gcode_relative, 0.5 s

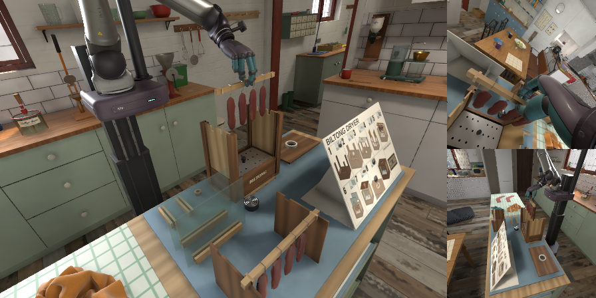R 469 295 422, 16 0 -99, 98 -7 16, 6, tips 14 36 124, 24 57 125, 5 59 125, -10 43 56, -22 42 51. Base. Camera 969 -214 597, -68 53 -51, 65 76 -8

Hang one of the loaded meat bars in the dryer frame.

G91 G1 X-1.7 Y-0.1 Z-77.1 A-0.2 B0.0 C0.4 S0.0
M100 (thumb) 0.1 0.0 0.1
